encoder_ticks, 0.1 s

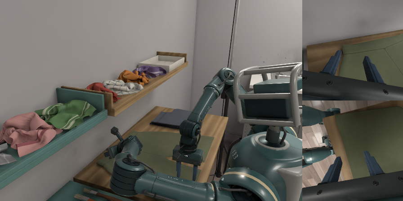R joints 134 7 -116 115 -52 60 -15, 308 15 884, 0 0 -100, 98 20 0, 53. L joints 105 30 -112 92 -132 41 72, 654 73 901, 79 -26 -56, -31 -95 1, 53. Torso joints 248. Base. Camera -49 805 1509, 53 -78 -33, -83 -56 1
3572,2129,732,3355,1452,2730,1880,53,3239,2385,779,3096,549,2516,2866,53,248,0,0,2048

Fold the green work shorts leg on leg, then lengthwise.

3557,2065,743,3308,1458,2717,1904,50,3219,2330,769,2997,583,2480,2835,50,248,0,0,2048
